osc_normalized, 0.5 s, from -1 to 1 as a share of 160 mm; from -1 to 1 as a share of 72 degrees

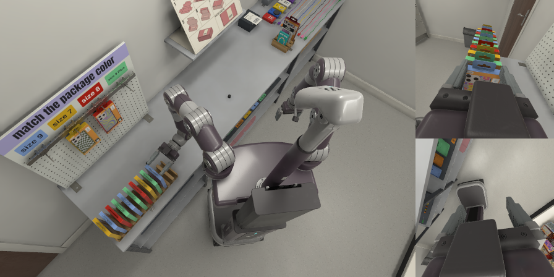R 345 -228 215, 0 0 -100, 0 -100 0, 94. L 137 473 200, -69 70 -18, 71 70 0, 74. Base. Camera -292 293 1435, 41 -7 -91, -11 -99 2

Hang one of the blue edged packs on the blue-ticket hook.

[-0.002, 0.004, 0.001, 0.000, 0.000, 0.000, -1.00, -0.060, 0.061, -0.002, -0.002, -0.003, 0.000, -0.58, 0.000, 0.000, 0.000]
